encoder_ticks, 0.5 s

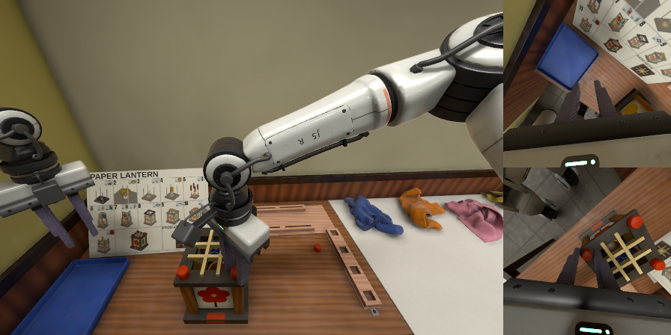R joints 124 18 -119 110 -62 66 138, 382 -54 994, 0 0 -100, 87 49 0, 32. L joints 106 42 -100 78 -79 93 -112, 540 280 1026, -1 0 -100, 55 -84 0, 32. Torso joints 380. Base. Camera 157 -24 1374, 83 -23 -50, -27 -96 0
3464,2253,699,3298,1337,2797,3619,32,3249,2529,909,2933,1153,3107,776,32,380,0,0,2048

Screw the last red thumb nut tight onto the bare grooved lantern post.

3466,2353,735,3296,1333,2882,3354,40,3249,2528,909,2933,1153,3108,776,32,380,0,0,2048
